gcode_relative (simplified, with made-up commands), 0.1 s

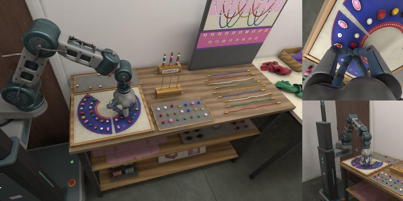R -27 -560 43, 0 0 -100, 100 -8 0, 10, tips 0 -15 157, 15 0 157, 0 14 158, -14 0 157. Base. Camera -612 -480 787, 63 -23 -74, -26 -96 7

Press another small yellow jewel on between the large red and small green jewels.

G91 G1 X0.1 Y-0.2 Z-2.0 A-0.3 B-0.4 C0.0 S0.0
M100 (thumb) 0.0 3.0 -2.0
M100 (index) -5.0 0.0 -3.0
M100 (middle) 0.0 -5.0 -3.0
M100 (ring) 5.0 0.0 -3.0
